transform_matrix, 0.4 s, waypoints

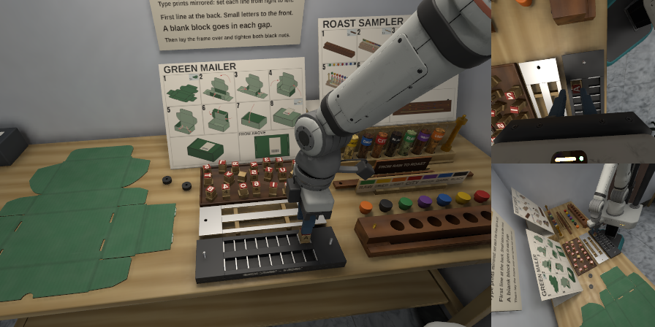R 423 -58 70, 0 0 -100, -81 59 0, 27. Base. Camera 226 261 521, 60 -49 -63, -64 -77 -1
matrix: -0.588 -0.809 -0.002 0.423 -0.809 0.588 0.000 -0.058 0.001 0.001 -1.000 0.070; gripper: 0.027
base: 0.000 0.000 0.000

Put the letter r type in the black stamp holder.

matrix: -0.921 -0.390 0.001 0.521 -0.390 0.921 0.009 -0.068 -0.004 0.009 -1.000 0.076
